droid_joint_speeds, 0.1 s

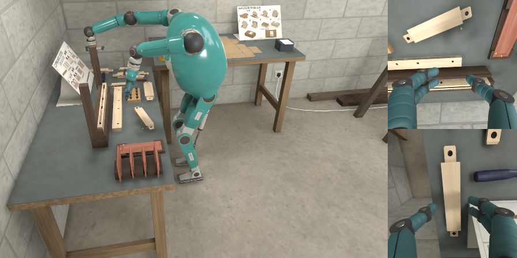R joints 93 49 -91 41 104 -75 -80, 634 -354 834, -1 -2 -100, 0 100 -2, 59, tips 0 -38 146, 12 37 147, -12 38 147. L joints 61 112 -52 128 91 -61 -55, 402 399 959, 29 1 -96, 10 99 4, 51, tips 0 34 145, 12 -33 146, -12 -33 146. Torso joints 454. Base. Camera 341 1822 1703, -17 -80 -57, -98 19 1

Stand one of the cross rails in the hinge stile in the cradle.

[-0.18, -0.21, 0.06, -0.30, -0.04, 0.12, -0.13, 0.54, 0.000, 0.000, 0.000, 0.000, 0.000, 0.000, 0.000, 0.000, 0.000, 0.00, 0.01, 0.00, 0.00, 0.00, 0.01, 0.00, 0.59, 0.000, 0.000, 0.000, 0.000, 0.000, 0.000, 0.000, 0.000, 0.000, 0.000, 0.000, 0.000, 0.00]
